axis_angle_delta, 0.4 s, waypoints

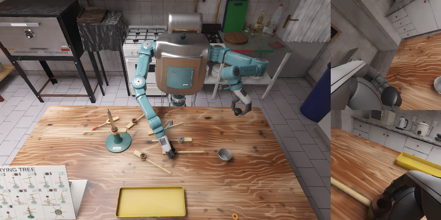R 664 -4 19, -9 43 -90, 98 21 0, 38, tips 15 17 125, 21 71 125, 4 69 125. L 529 335 293, 0 0 -100, -50 -87 0, 33, tips 15 -22 124, 21 -71 125, 4 -69 125. Base. Camera 1215 3 979, -68 -7 -73, -11 99 0

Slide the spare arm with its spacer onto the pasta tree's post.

right position: 0.0 -0.1 1.5; rotation: -0.08 0.21 -0.97 0.5; gripper: 2.1; thumb: 0.0 1.2 -0.2; index: 0.0 -0.7 -0.2; middle: 0.0 -0.3 -0.1
left position: 0.0 0.0 0.0; gripper: 1.7; thumb: 0.2 -2.0 -0.5; index: -0.1 1.4 -0.3; middle: 0.0 0.5 -0.1
base: 0.0 0.0 0.0
